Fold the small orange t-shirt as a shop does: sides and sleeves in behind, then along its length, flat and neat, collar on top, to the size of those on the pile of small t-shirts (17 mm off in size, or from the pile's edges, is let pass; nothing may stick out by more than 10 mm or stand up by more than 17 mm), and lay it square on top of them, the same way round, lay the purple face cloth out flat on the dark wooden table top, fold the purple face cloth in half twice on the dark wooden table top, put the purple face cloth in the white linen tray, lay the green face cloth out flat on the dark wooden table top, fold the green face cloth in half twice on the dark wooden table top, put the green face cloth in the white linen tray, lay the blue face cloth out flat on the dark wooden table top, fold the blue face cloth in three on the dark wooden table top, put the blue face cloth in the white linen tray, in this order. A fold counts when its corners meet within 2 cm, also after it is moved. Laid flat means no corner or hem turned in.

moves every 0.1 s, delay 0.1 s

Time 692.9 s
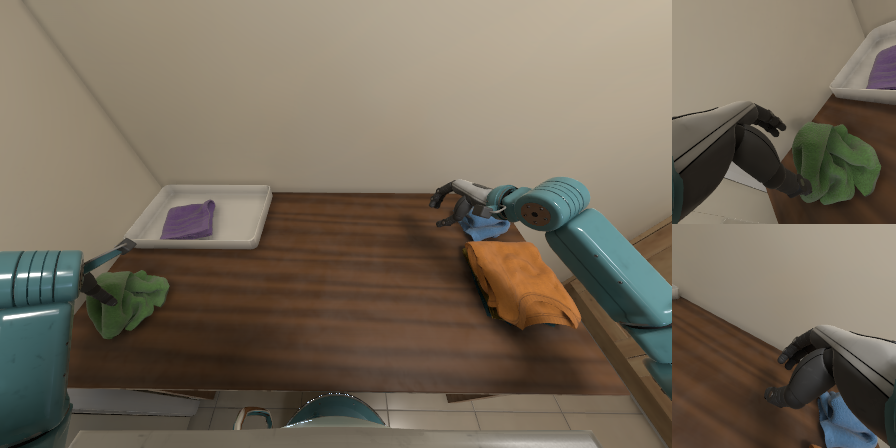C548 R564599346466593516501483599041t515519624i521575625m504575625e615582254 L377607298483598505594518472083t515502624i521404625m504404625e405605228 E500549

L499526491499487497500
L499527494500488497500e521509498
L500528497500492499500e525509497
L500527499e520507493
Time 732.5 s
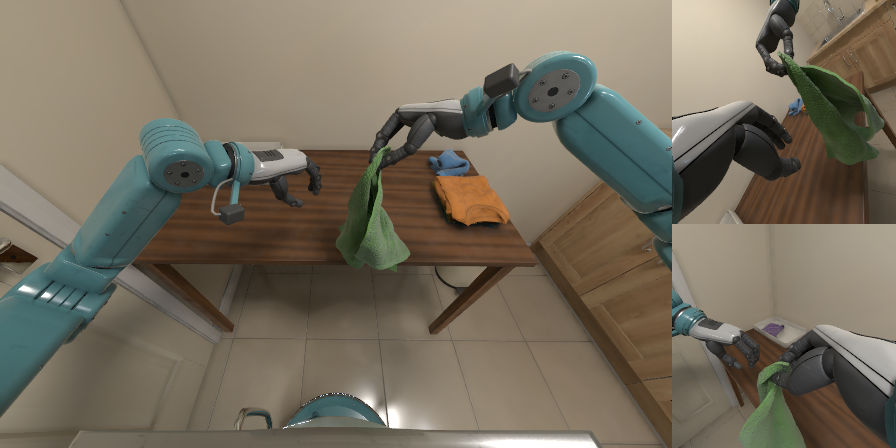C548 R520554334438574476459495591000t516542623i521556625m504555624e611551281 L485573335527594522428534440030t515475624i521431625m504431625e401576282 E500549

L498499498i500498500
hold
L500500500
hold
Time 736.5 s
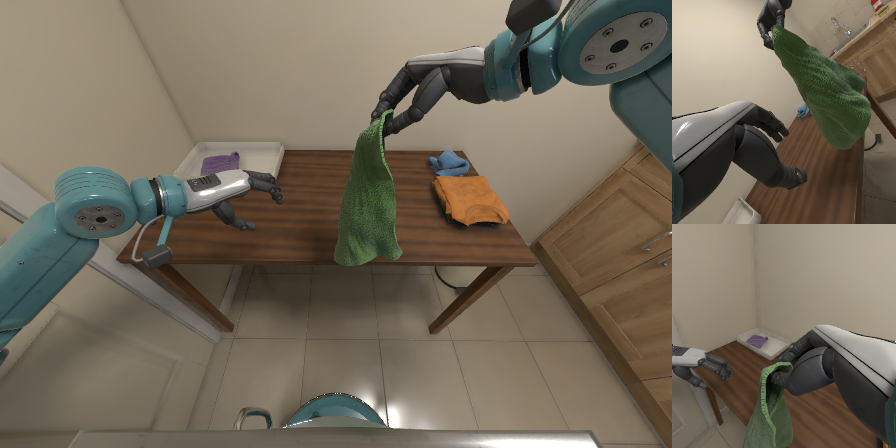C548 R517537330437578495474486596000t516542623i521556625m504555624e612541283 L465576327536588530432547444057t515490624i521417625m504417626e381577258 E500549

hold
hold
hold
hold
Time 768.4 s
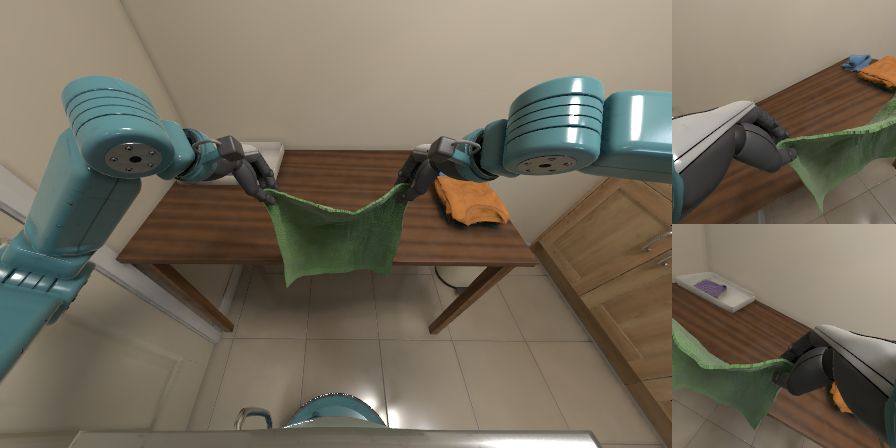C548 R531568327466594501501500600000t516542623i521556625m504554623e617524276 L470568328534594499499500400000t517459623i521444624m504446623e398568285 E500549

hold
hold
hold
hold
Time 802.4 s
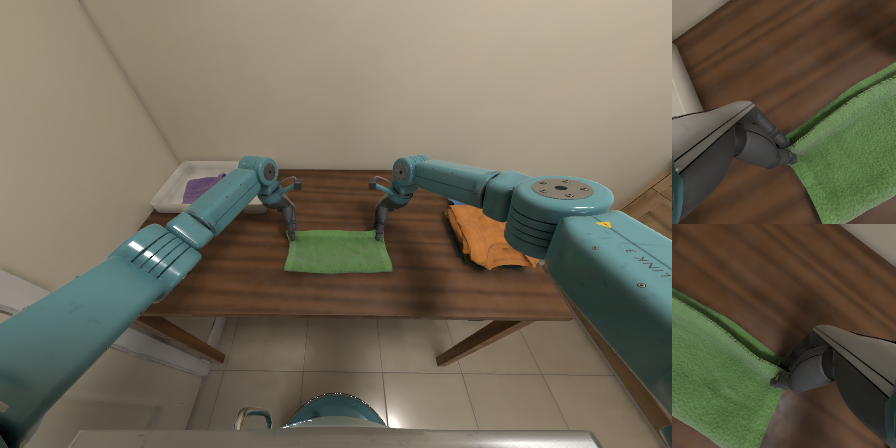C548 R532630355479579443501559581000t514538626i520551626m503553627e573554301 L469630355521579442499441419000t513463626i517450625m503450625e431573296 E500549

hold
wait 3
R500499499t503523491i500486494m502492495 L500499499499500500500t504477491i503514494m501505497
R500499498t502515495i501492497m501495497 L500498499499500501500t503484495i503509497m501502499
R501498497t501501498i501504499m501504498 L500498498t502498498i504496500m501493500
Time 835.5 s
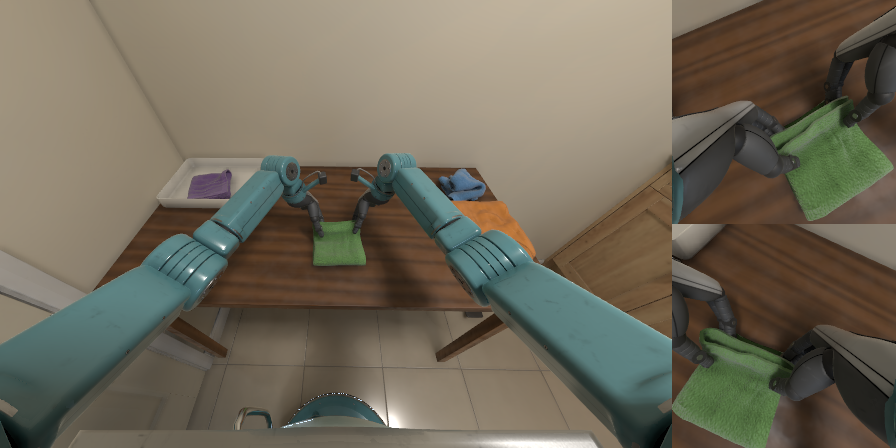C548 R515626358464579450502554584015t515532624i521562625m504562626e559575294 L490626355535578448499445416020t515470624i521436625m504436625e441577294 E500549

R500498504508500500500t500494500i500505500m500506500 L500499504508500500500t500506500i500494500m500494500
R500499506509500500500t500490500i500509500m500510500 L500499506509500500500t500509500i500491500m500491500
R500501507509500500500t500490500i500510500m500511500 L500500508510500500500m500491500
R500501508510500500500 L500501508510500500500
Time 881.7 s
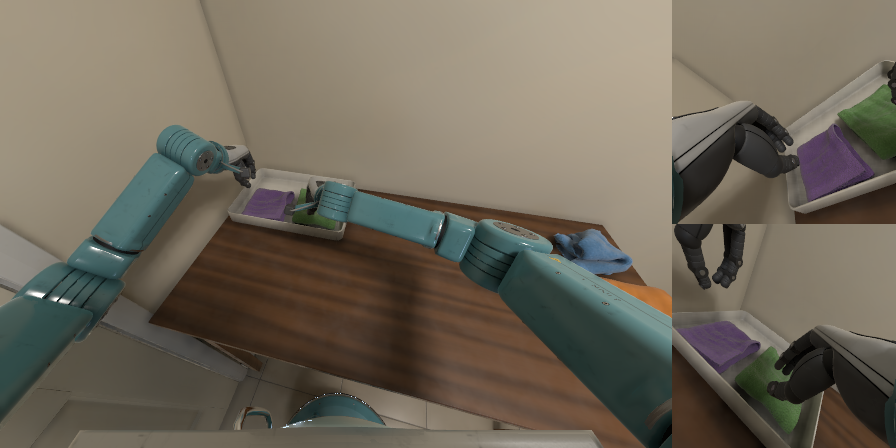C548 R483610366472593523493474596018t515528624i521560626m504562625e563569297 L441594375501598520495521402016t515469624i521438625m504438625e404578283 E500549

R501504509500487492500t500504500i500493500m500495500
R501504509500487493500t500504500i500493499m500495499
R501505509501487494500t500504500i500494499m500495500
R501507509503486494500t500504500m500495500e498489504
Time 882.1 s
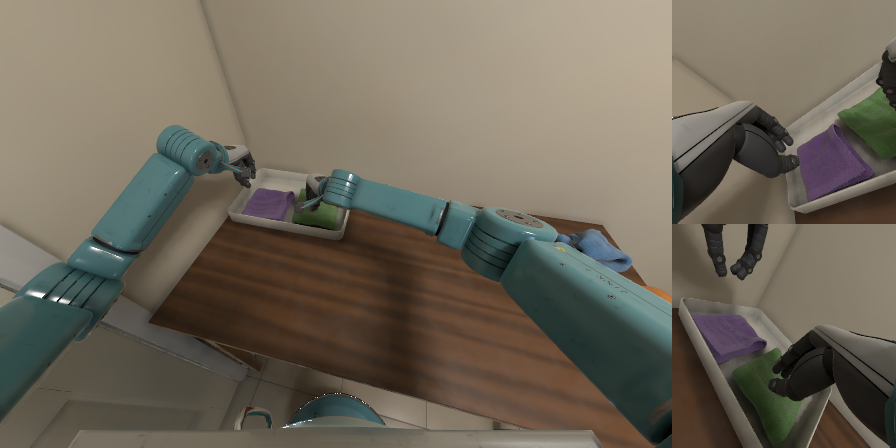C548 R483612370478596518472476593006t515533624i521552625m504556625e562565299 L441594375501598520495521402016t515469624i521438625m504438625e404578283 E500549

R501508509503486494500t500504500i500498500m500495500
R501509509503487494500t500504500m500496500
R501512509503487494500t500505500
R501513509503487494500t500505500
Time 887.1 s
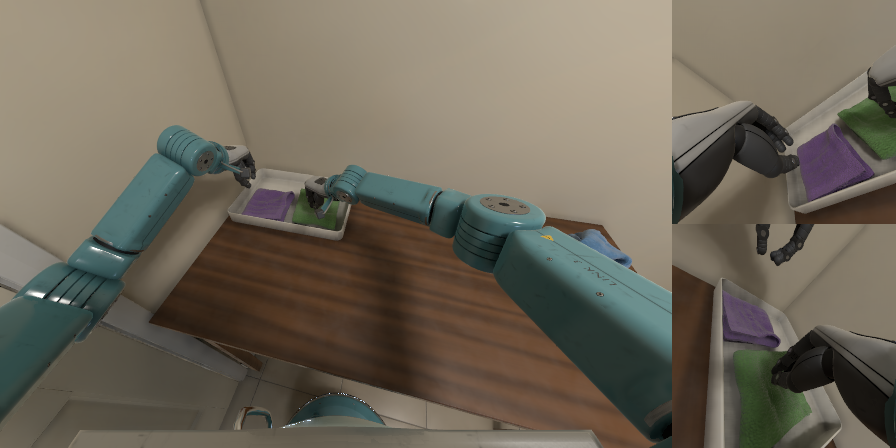C548 R484619376485597519442476577000t515541625i521551626m504549625e557561300 L441594375501598520495520402016t515469624i521438625m504438625e404578283 E500549

R500510500
R501512500501499500500
R501514500
R500514500500500500500
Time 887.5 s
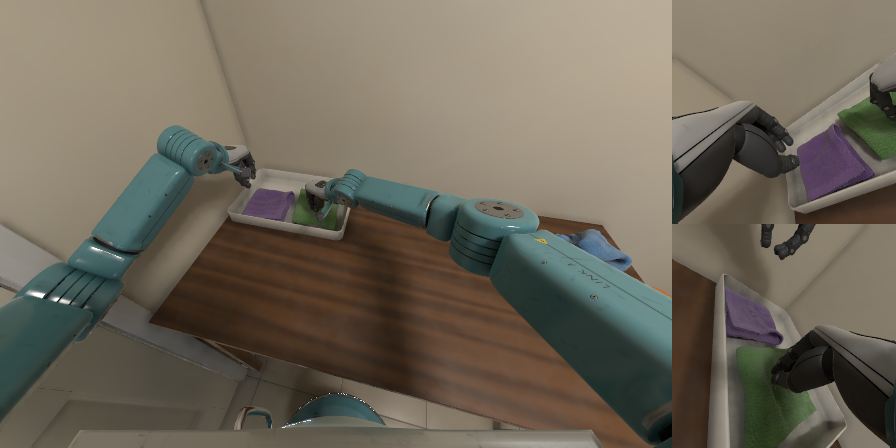C548 R485624376485597520441475577000t515541625i521551626m504549625e555564299 L441594375501598520495520402016t515469624i521438625m504438625e404578283 E500549

R499511500
R500508500t501507498i499493498m500497499
R501505500t502514495i499488496m500495498
Rt502520492i498485494m500493497
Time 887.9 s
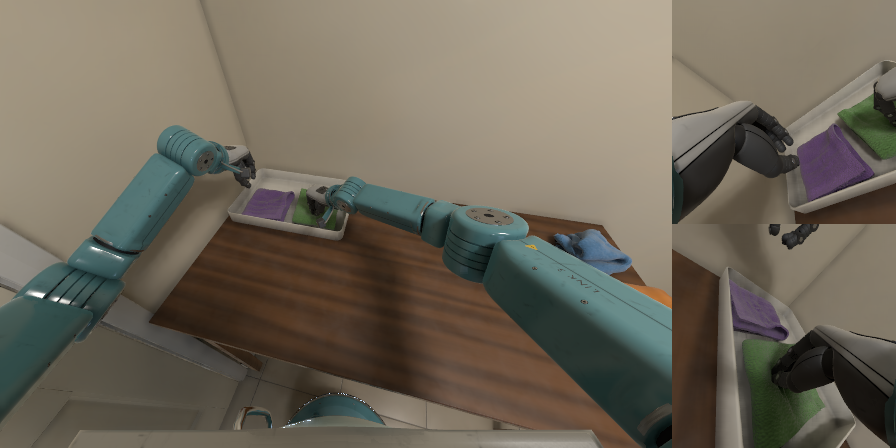C548 R485628376485597520441476577000t515541624i521550626m504549625e553566298 L441594375501598520495520402016t515469624i521438625m504438625e404578283 E500549

Ri498485494
Rt503520492i498486494m501494498
hold
Rm501495497
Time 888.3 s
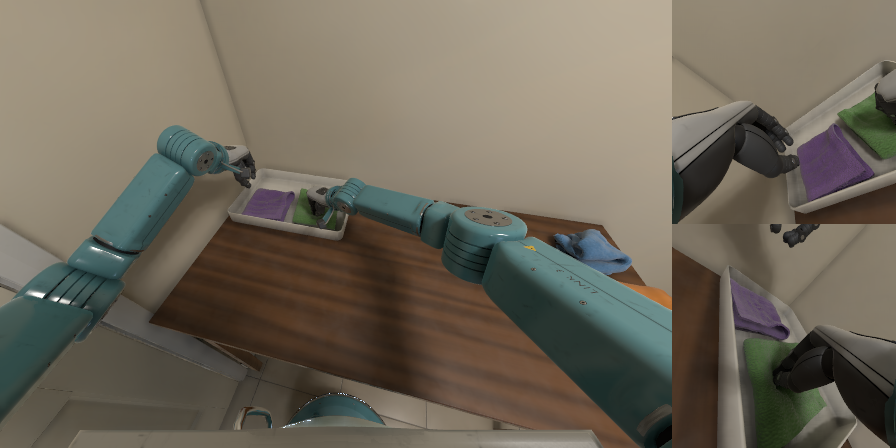C548 R485628376485597520441475577000t513542624i520548625m504546625e553566298 L441594375501598520495521402016t515469624i521438625m504438625e404578283 E500549

hold
R500500499m500494497
R499500497m500494497
R499500495
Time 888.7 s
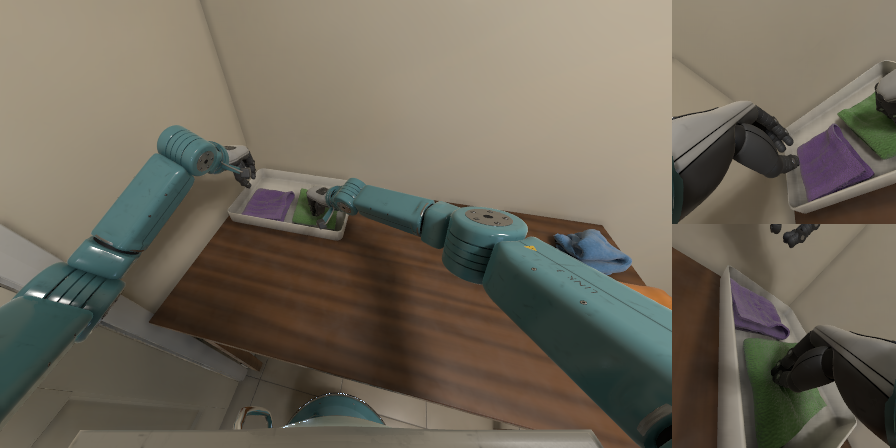C548 R485628376485597520441475577000t514542624i522548625m505546625e554566298 L441594375501598520495520402016t515469624i521438625m504438625e404578283 E500549

R499500493
R499500493
R498500493
R498500494
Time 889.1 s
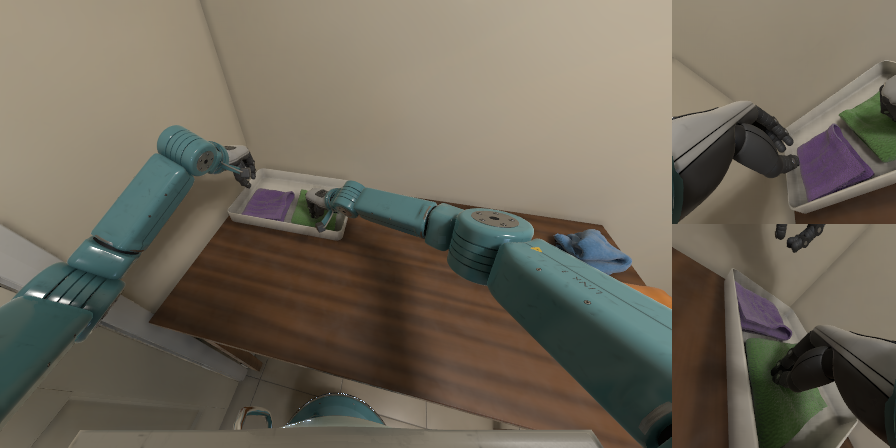C548 R484628373485597520441475577000t514542624i522548625m505546625e556567298 L441594375501598520495520402016t515469624i521438625m504438625e404578283 E500549

R499501494
hold
hold
hold
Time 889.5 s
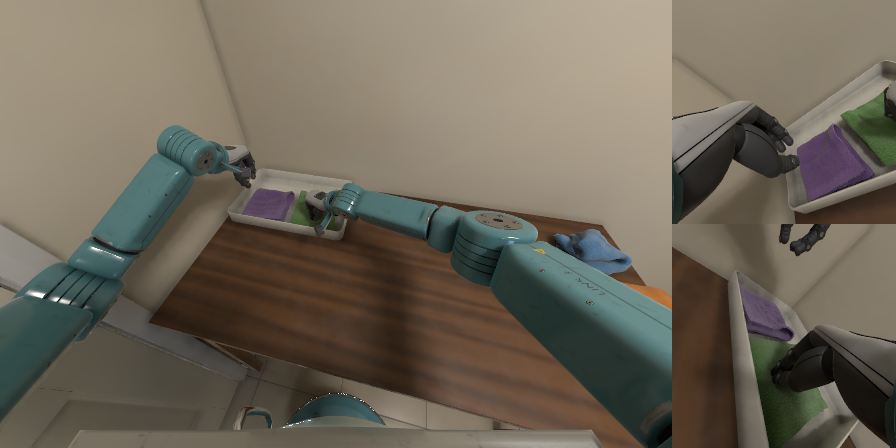C548 R484628372485597520441475577000t514542624i522548625m505546625e558567298 L441594375501598520495520402016t515469624i521438625m504438625e404578283 E500549

R499494500e503494503
R500487499
R500481500500499500500
R502478500500498500500
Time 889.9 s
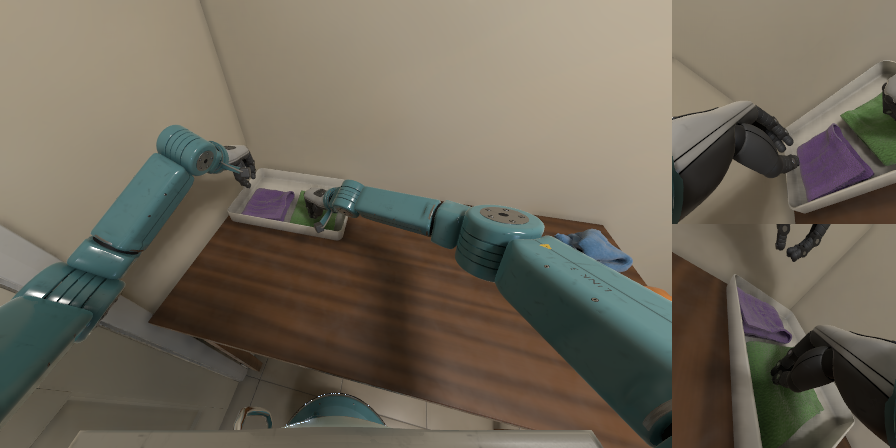C548 R484623371485597520441475577000t514542624i522548625m505546625e560564299 L441594375501598520495520402016t515469624i521438625m504438625e404578283 E500549

R506477501502496502500t502510496i499497499m500503499
R513479503503493503500t501491500i500513502m499520503
R520482505503491503500t501478500i501523501m499523501
R525484506503491503500t501477500i500524500m499522500
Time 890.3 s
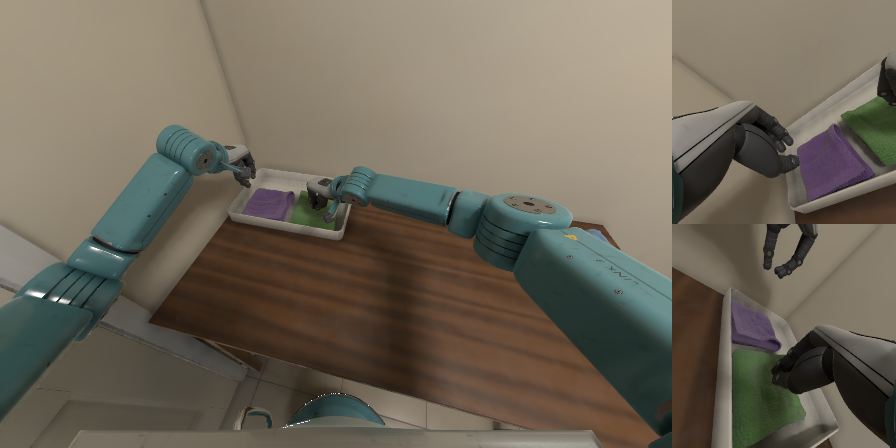C548 R487615372481596522436472572002t515539624i521554627m504558627e565561300 L441594375501598520495521402016t515469624i521438625m504438625e404578283 E500549

R527487506502491503500t500484500m500513498
R527490507502491503500
R525491508503492504500
R524494509503493504500
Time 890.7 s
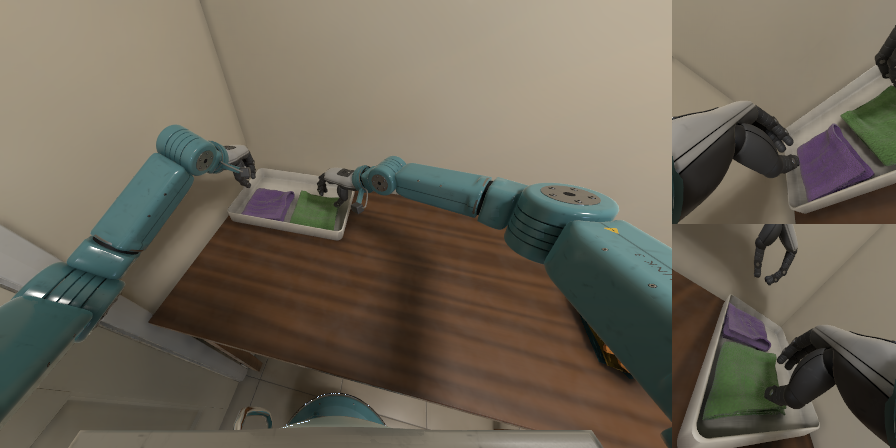C548 R499610375473594523429465561041t515519624i521575626m504575625e577557299 L441594375501598520495521402016t515469624i521438625m504438625e404578283 E500549

R524496510503494504500
R525497511503494504500
R525497513504494504500
R524498514504495504500
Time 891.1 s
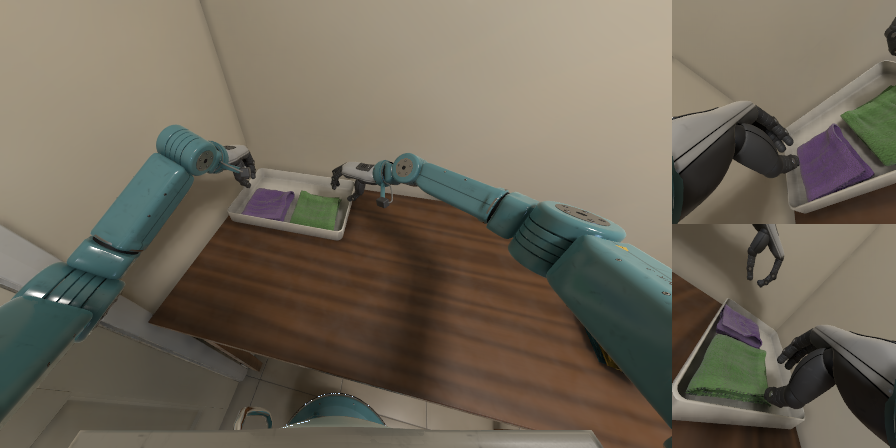C548 R509608380466591524426458553042t515518624i521575626m504575625e579564296 L441594375501598520495520402016t515469624i521438625m504438625e404578283 E500549

R519500511503496504500
R514500508502496503500
R508500505
hold
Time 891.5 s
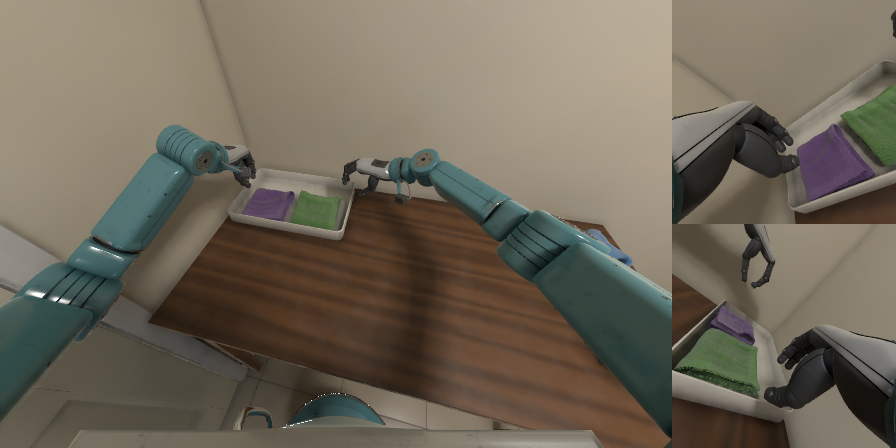C548 R515607383460588525426453548042t515518624i521575626m504575625e577566296 L441594375501598520495520402016t515469624i521438625m504438625e404578283 E500549

hold
B500499499
B500491489
B502478472
B503464455
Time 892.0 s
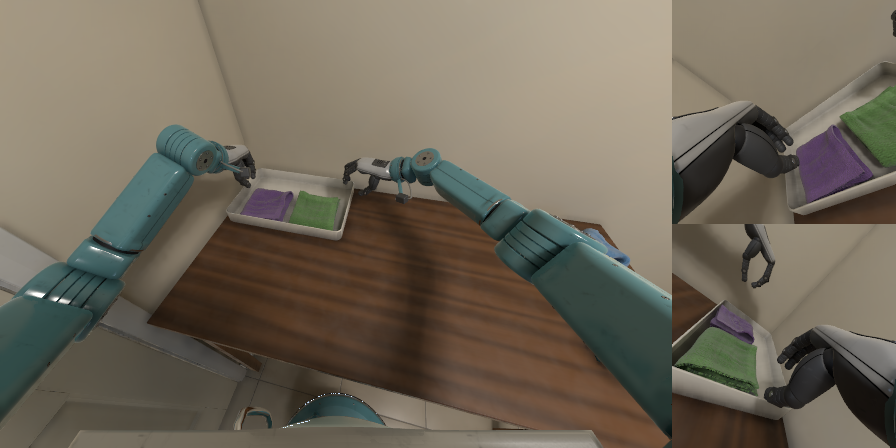C548 R516607384461589525425454548042t515518624i521575626m504575625e581566295 L442594375502598520495521402016t515469624i521438625m504438625e408578285 E500549

B503456446
B503456447
B503464456
B502478472
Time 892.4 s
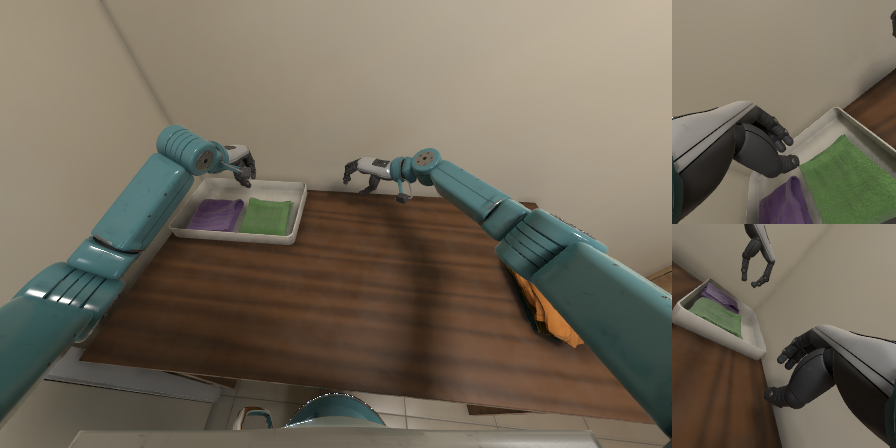C548 R515607384461588525426453548042t515518624i521575626m504575625e579566295 L441594375501598520495520402016t515469624i521438625m504438625e406578284 E500549

hold
hold
hold
hold
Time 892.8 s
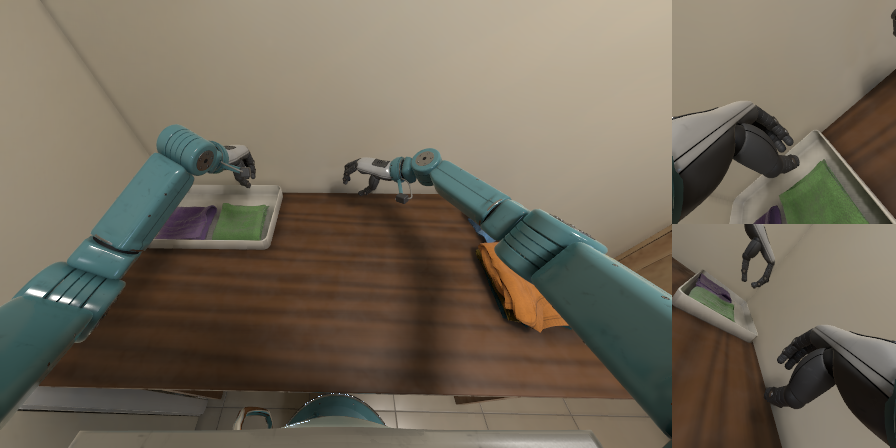C548 R515607384461588525425453548042t515518624i521575626m504575625e577566296 L441594375501598520495520402016t515469624i521438625m504438625e404578283 E500549

hold
hold
hold
R496499499 L500501501499500500500t500505500i500495500m500495500
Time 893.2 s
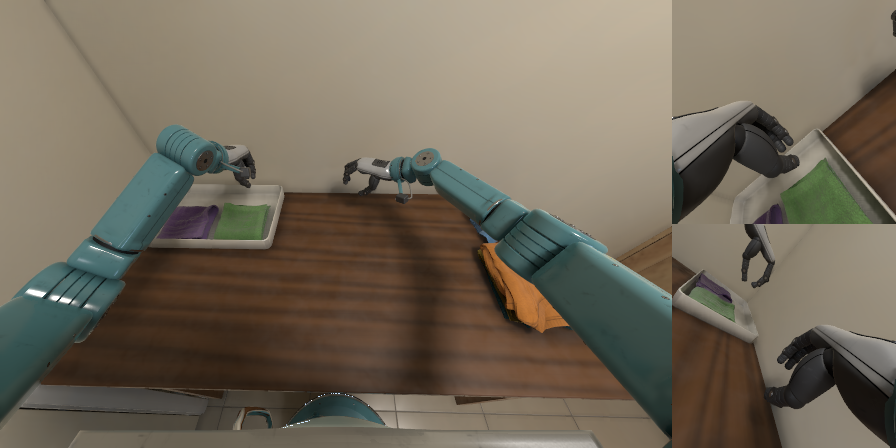C548 R515607384461588525425453548042t515518624i521575626m504575625e577566296 L441594375501598520495521402016t515469624i521438625m504438625e404578283 E500549

R492499498500499500500 L500502503497500500500t500510500i500490500m500489500
R486498496500498500500 L499504506495500500500t500515500i500485500m500485500
R482497495500498500500 L498505507494499500500t500517500i500483500m500483500
R481497494500498500500 L498506507494499500500t500518500i500482500m500483500
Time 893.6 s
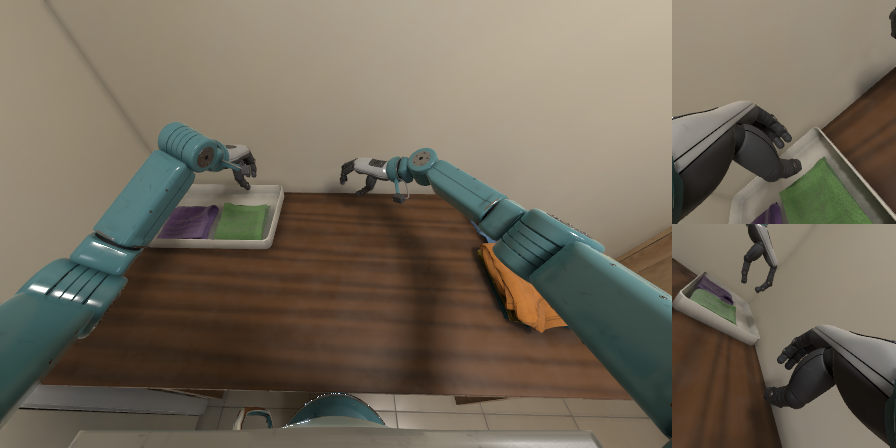C548 R511607382460589524425453546042t515518624i521575626m504575625e575566296 L441595376501599515495515401041t515481624i521425626m504425625e406576286 E500549

R481497495500497500500 L499506506494499500500t500518500i500482500m500483500
R482497495500497500500 L499508506494500501500t500518500i500483500m500482500
R482497495500498500500 L499508506494500501500t500513500
R483498495500498500500 L499509506494499500500i500494500
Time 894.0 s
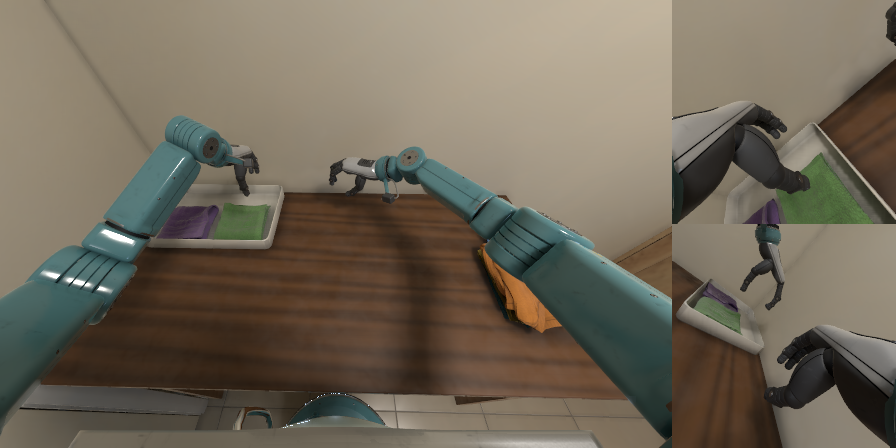C548 R504605380460589523423454544042t515518624i521575626m504575625e572566297 L440598379500600506496507400087t515504625i521402626m504403626e410573289 E500549

R483498495500497500500 L499509506494499500500
R485498496500497500500 L498510505494499500500
R485497496 L499509505494500500500
R486498497500498500500 L499510505493500500500
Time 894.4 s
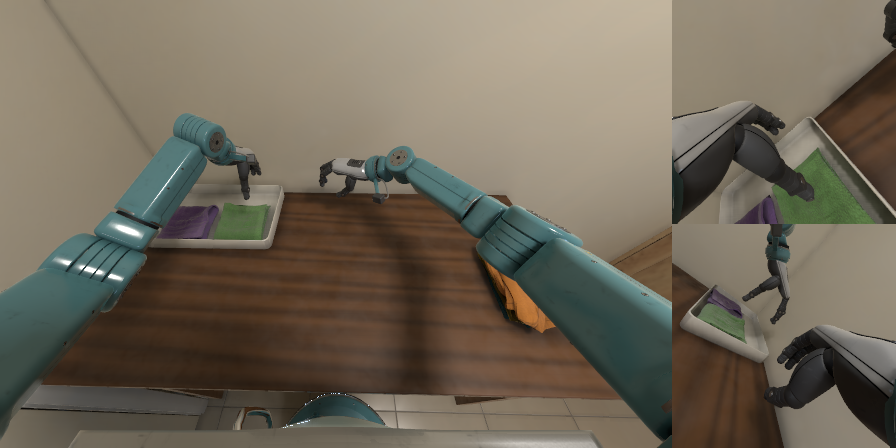C548 R496605378459589522421454541042t515518624i521575626m504575625e568566298 L440602380500600497497498400094t515508624i521398626m504399625e414571292 E500549

R485498496500497500500 L500510504494499500500
R485499496500497501500 L499512504494499500500
R486499497500498501500 L499512503494500501500
R487499497500498500500 L500512503494500501500
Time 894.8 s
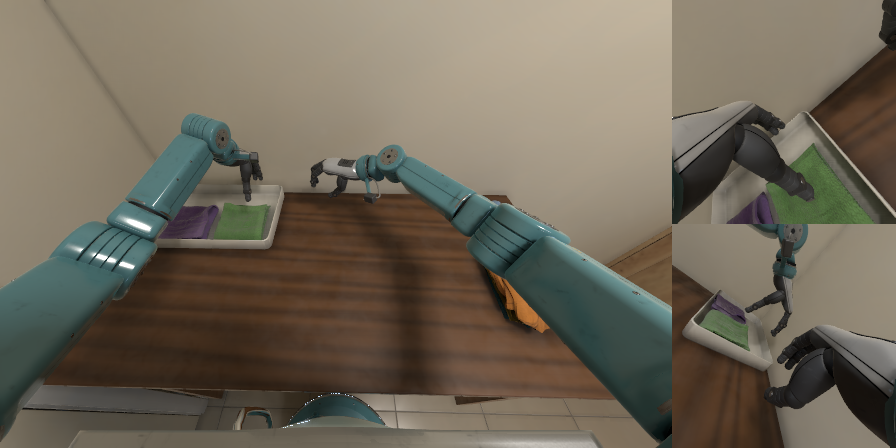C548 R490604377457588520420453538042t515518624i521575626m504575625e564565298 L440606382500599488497488401094t515508624i521398626m504399625e418567296 E500549

R488499497500498500500 L500511503494499500500
R488499497500497500500 L500512503494499500500
R489500497500497500500 L500512502494500500500
R489499498 L500513501496500500500
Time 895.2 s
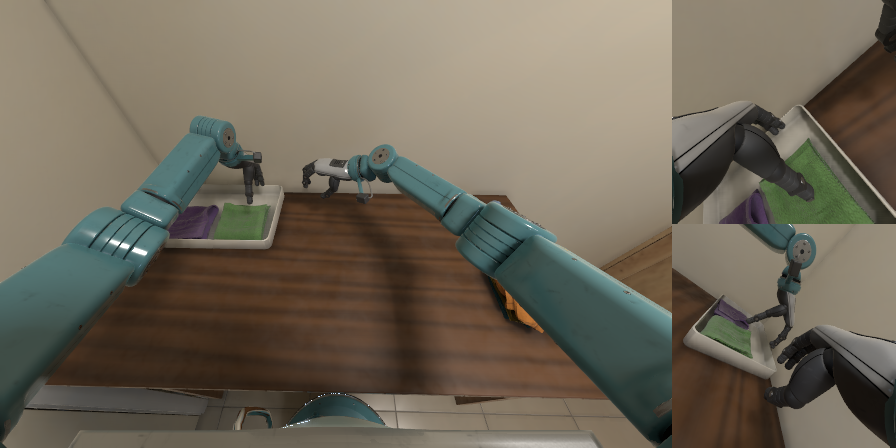C548 R485604376457588519419453535042t515518624i521575626m504575625e559564299 L440611383500598479498479402094t515508624i521398626m504399625e424563299 E500549

R490500498500499500500 L499513500498499500500
R489500498500498500500 L500515500
R490500498 L500516500
R491500498500499500500 L500517500
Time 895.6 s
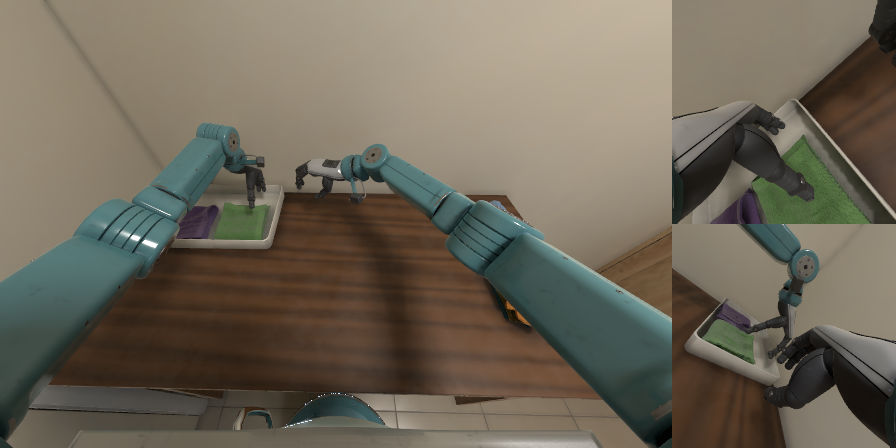C548 R481604375457588518418453533042t515518624i521575626m504575625e556564299 L440616383500597476499476403094t515508624i521398626m504399625e427563300 E500549

R493500499500499500500 L500517500
R494500499 L500514500
R495500499500499500500 L500510500
hold
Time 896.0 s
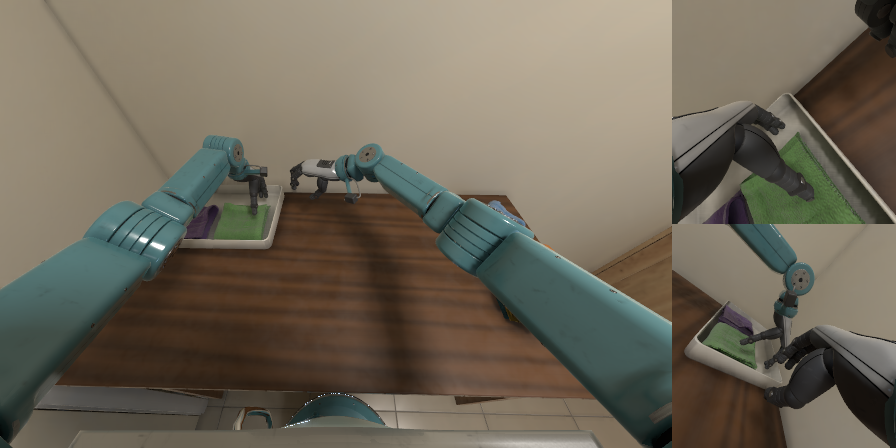C548 R478604374456588517418453532042t515518624i521575626m504575625e552563299 L440623383500597476499476403094t515508624i521398626m504399625e429564300 E500549

L500502500
hold
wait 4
R499500501 L499499501
hold
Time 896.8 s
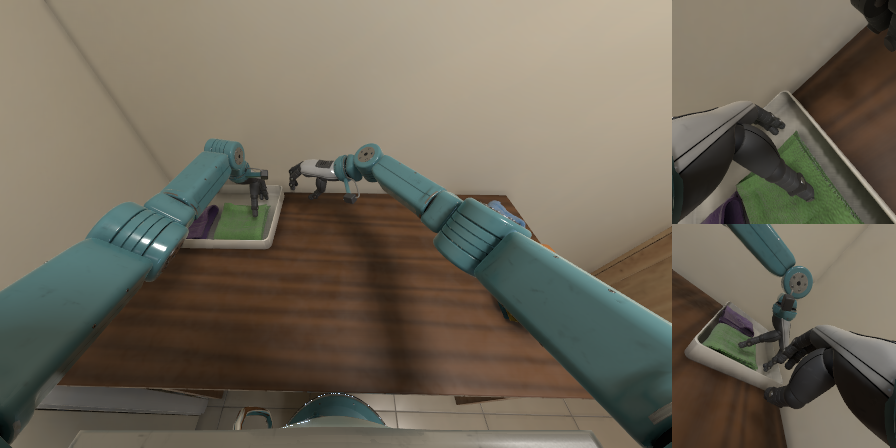C548 R477604374456588517418453532042t515518624i521575626m504575625e551563299 L440624383500597476499476403094t515508624i521398626m504399625e429564300 E500549

hold
hold
L501501500
L501503499
L501504499
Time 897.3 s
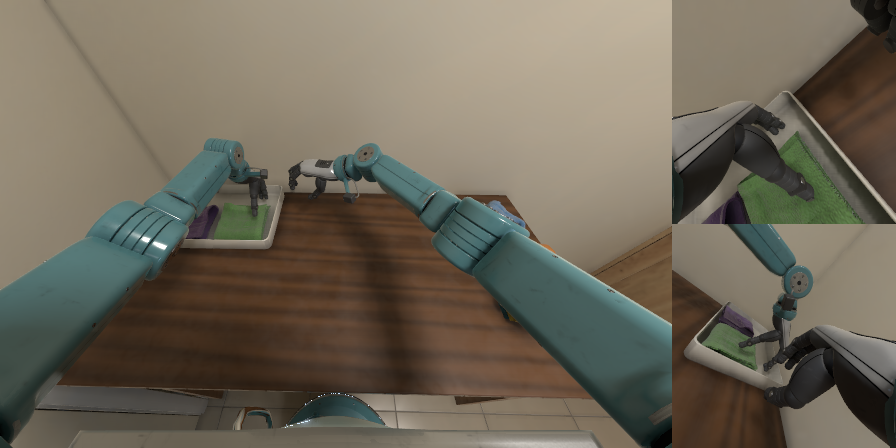C548 R477604374456588517418453532042t515518624i521575626m504575625e551563299 L440624383500597476499476403094t515508624i521398626m504399625e429564300 E500549

L501505499
L502505499500501501500
L503505499
L503505499
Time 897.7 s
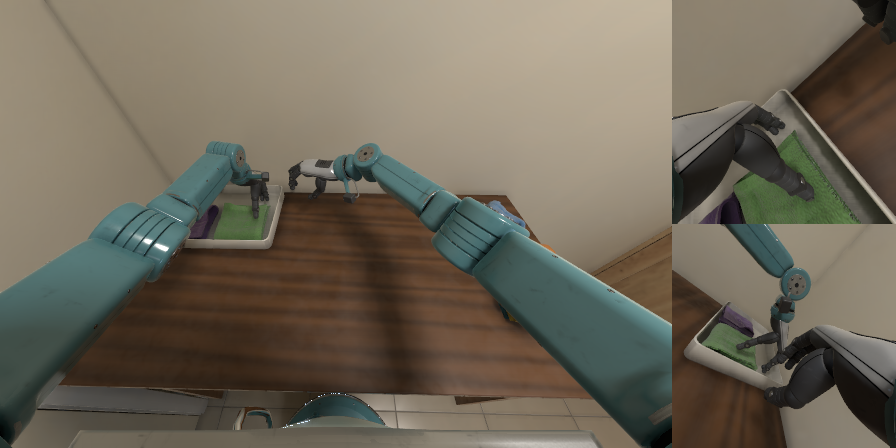C548 R477604374456588517418453532042t515518624i521575626m504575625e551563299 L440627382499597476498476403094t515508624i521398626m504399625e430565299 E500549

L502505499
L501504498
L501503497
L500502495
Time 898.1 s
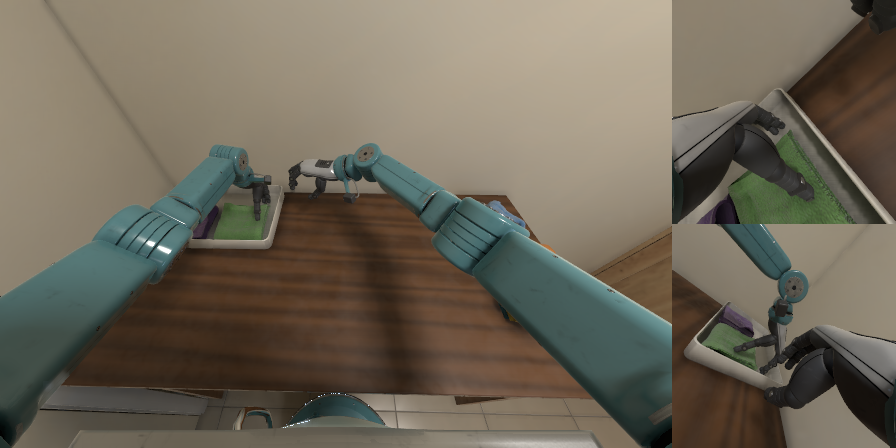C548 R477604374456588517418453532042t515518624i521575626m504575625e551563299 L441628382499597476498476403094t515508624i521398626m504399625e430567299 E500549

L500501495
L500500494
L500500494
L500499494
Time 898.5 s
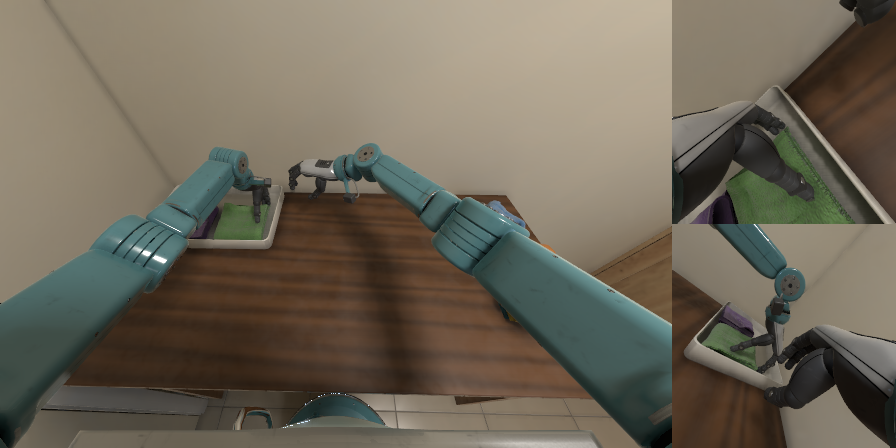C548 R477604374456588517418453532042t515518624i521575626m504575625e551563299 L441629379499597476498476403094t515508624i521398626m504399625e426570296 E500549

L500500494
L500500496
L500500497499500500500
hold
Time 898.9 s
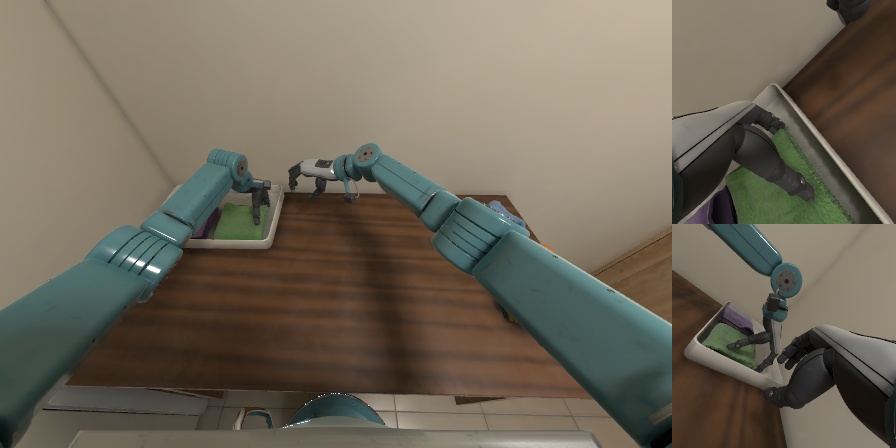C548 R477604374456588517418453532042t515518624i521575626m504575625e551563299 L441629377499597476498476403094t515508624i521398626m504399625e424572295 E500549

hold
hold
L500500499
hold
L499501498
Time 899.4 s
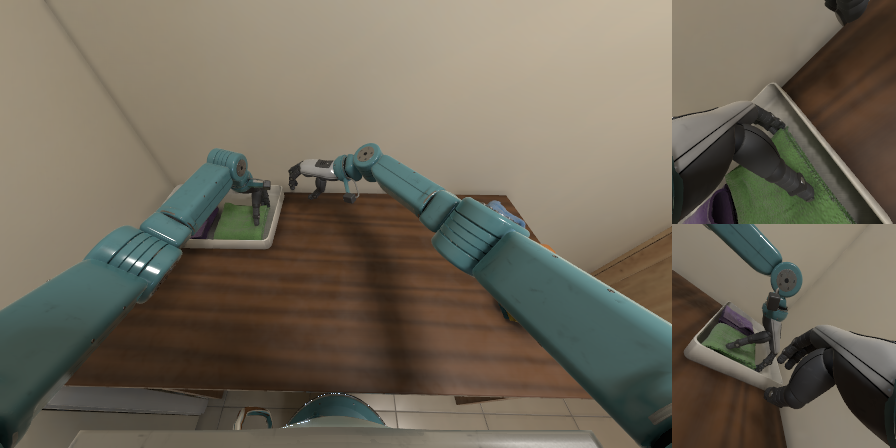C548 R477604374456588517418453532042t515518624i521575626m504575625e551563299 L441628377499597475498475403094t515508624i521398626m504399625e424572295 E500549

L500500497
L500500496500500499500
L500500497
L500501497
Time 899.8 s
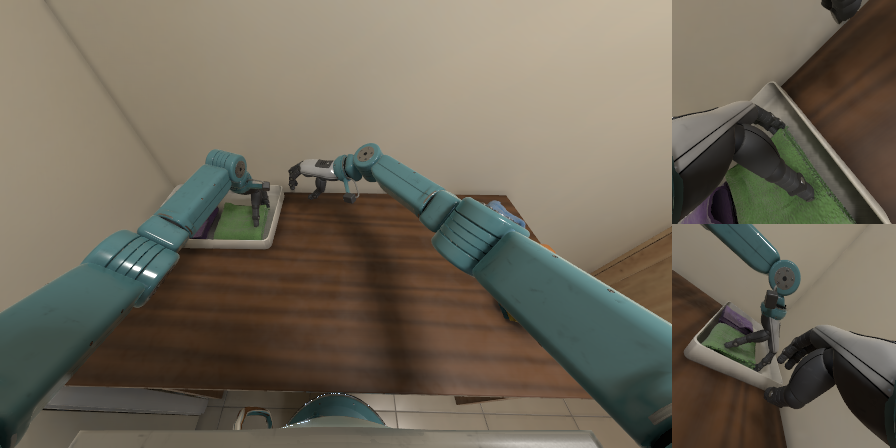C548 R477604374456588517418453532042t515518624i521575626m504575625e551563299 L441628376500597476498476403094t515508624i521398626m504399625e423574294 E500549

L500500498500499500500
L500500499
hold
hold
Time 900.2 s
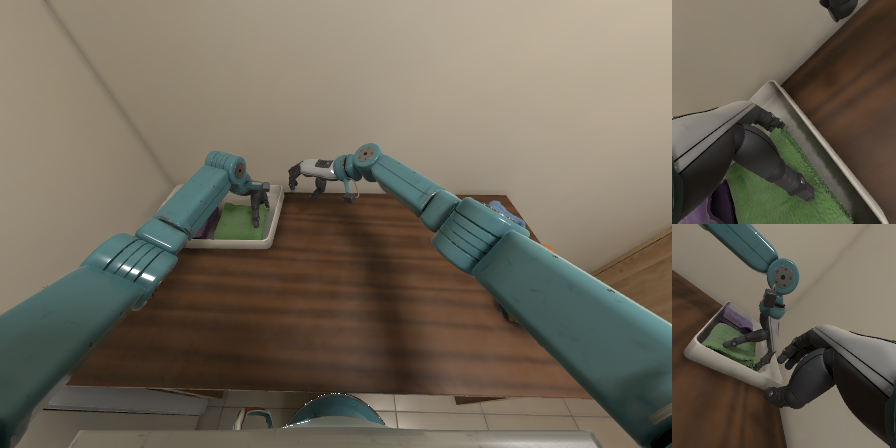C548 R477604374456588517418453532042t515518624i521575626m504575625e551563299 L441629375500597476499476403094t515508624i521398626m504399625e422574293 E500549

L500500503
L500499505
L500498508
L500498509501501500500
L500496508
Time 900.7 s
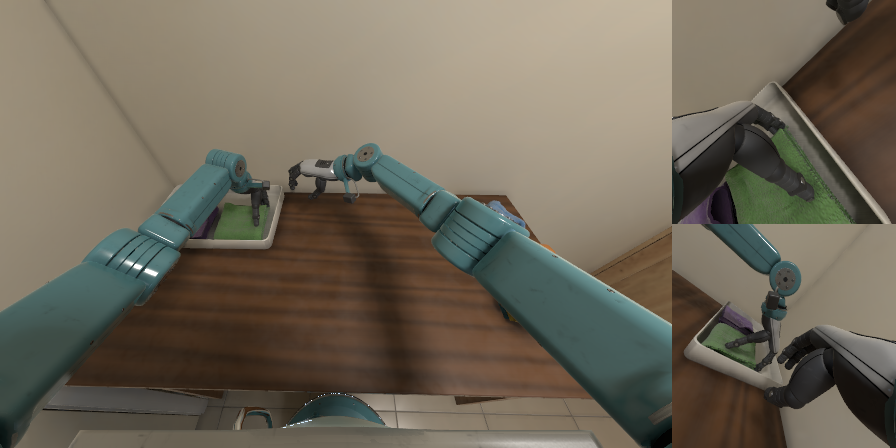C548 R477604374456588517418453532042t515518624i521575626m504575625e551563299 L441628377500597476499476403094t515508624i521398626m504399625e425571296 E500549

L500496505
L500494503
L499492502501500500500
L499490501
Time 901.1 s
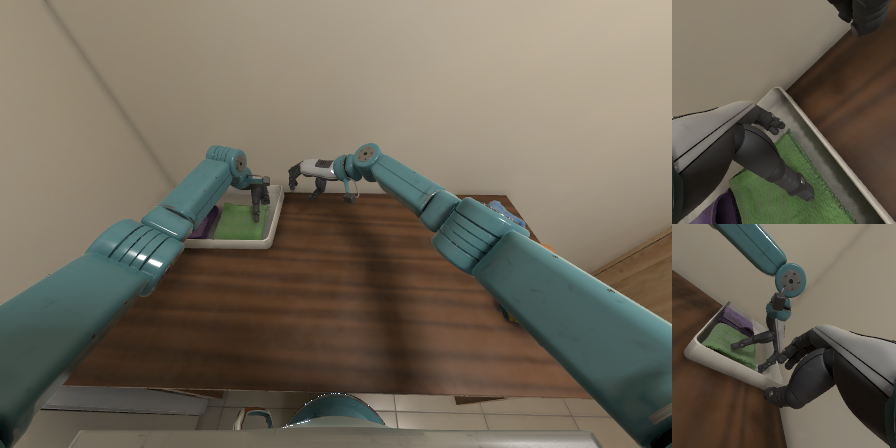C548 R477604374456588517418453532042t515518624i521575626m504575625e551563299 L441626379500597477498477403094t515508624i521398626m504399625e425570296 E500549

L499490501501500500500
L499489501502500500500
L499489500
L498491499502500500500
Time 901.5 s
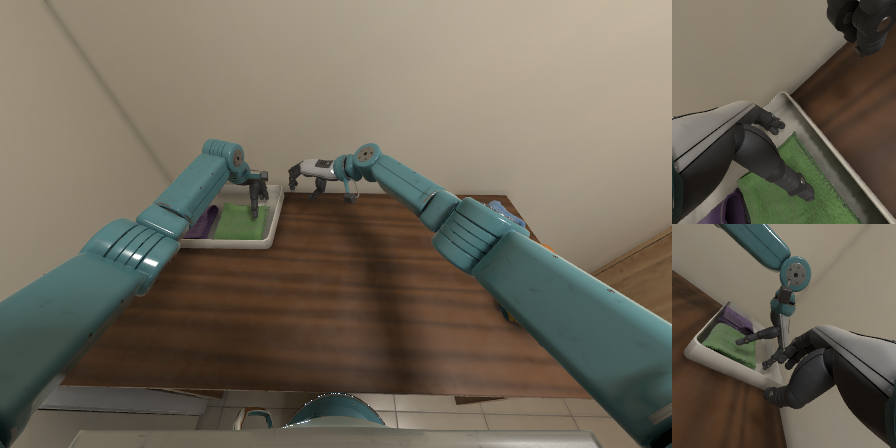C548 R477604374456588517418453532042t515518624i521575626m504575625e551563299 L440622380500598479498479402094t515508624i521398626m504399625e423570296 E500549

L498493499502500500500t500498500m500503500
L497495499503500500500t500492500i500506500m500508500
L496495498504500500500t500490500i500510500m500505500
L495495496504500500500t500496500i500509499m500505500
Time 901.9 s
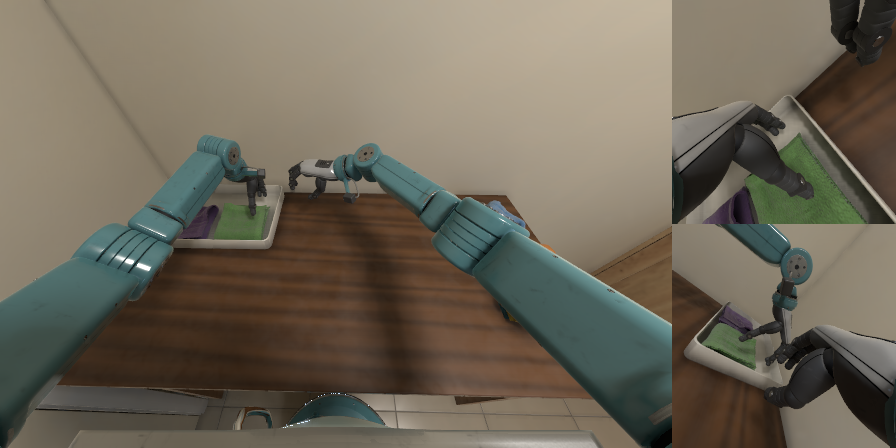C548 R477604374456588517418453532042t515518624i521575626m504575625e551563299 L439619380500598483498483402084t515502625i521403626m504404625e420572294 E500549

L495495494504500500500t500497500i500502499m500504500e484506491
L493496494504500500500i500499500m500501500
L492496493504500500500t500491500i500503501m500502500
L492497492504500500500t501500500i500502500m500501500
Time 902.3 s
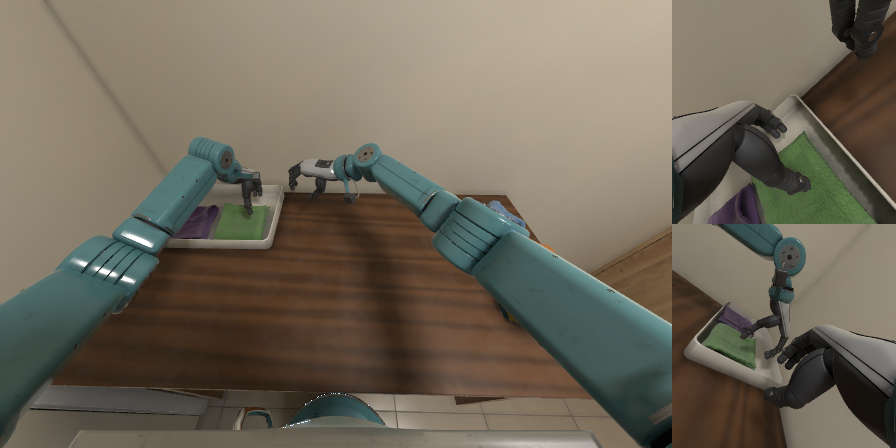C548 R477604374456588517418453532042t515518624i521575626m504575625e551563299 L437617378500599488498488401076t515498625i521408625m504408625e415574291 E500549

L492497492504500500500t500494500i500507500m500504500
L493498493504500500500t500503500i500499500m500501500
L495499495i500498500
L497500497501500500500
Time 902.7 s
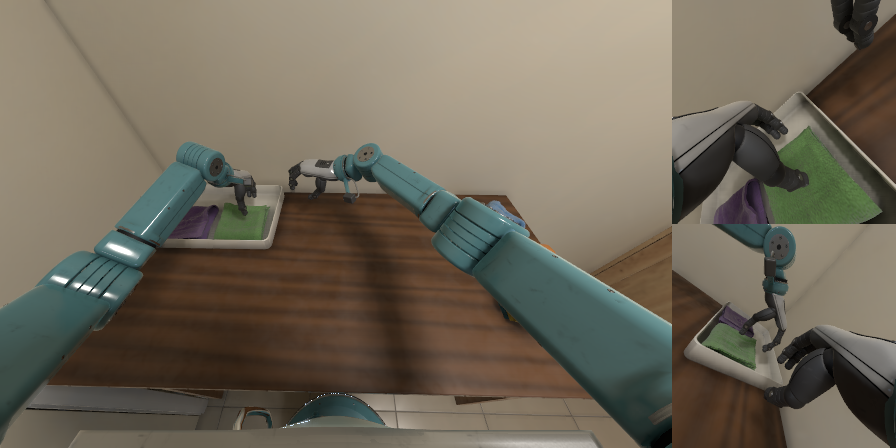C548 R477604374456588517418453532042t515518624i521575626m504575625e551563299 L434616375500600494498494400068t515494625i521412626m504410625e409577286 E500549

hold
hold
hold
L502501499499500500500
L505501498498500500500
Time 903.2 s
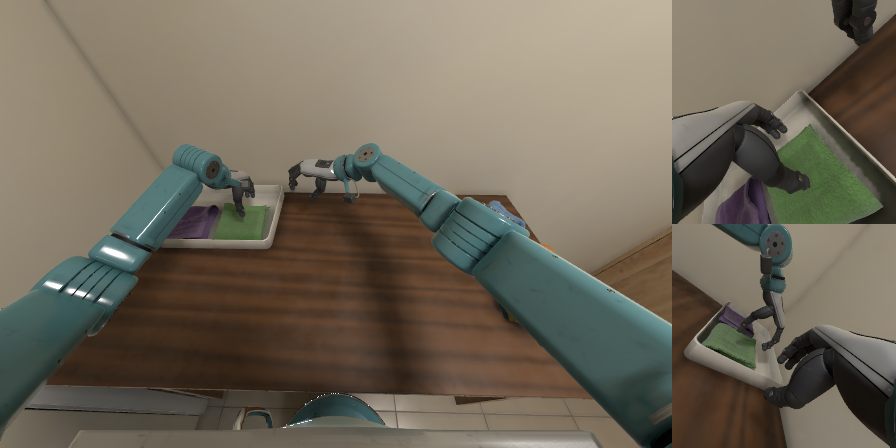C548 R477604374456588517418453532042t515518624i521575626m504575625e551563299 L433616374500600495498495400073t515497625i521410626m504409625e408578285 E500549

L507502497497500500500
L508503497496500500500
L508504497496500500500
L508504497495500500500
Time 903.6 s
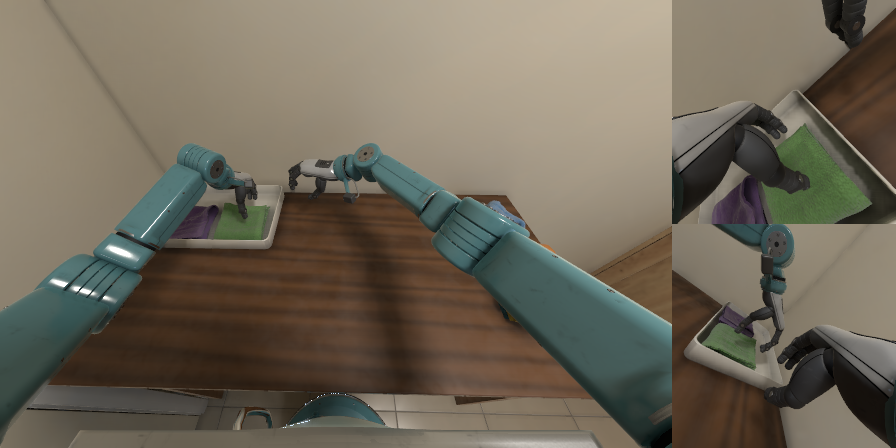C548 R477604374456588517418453532042t515518624i521575626m504575625e551563299 L436617373500600491498491400073t515497625i521410626m504409625e409577286 E500549

L507504497495500500500
L506504498496500500500
L505505498496500500500
L504506499495499500500
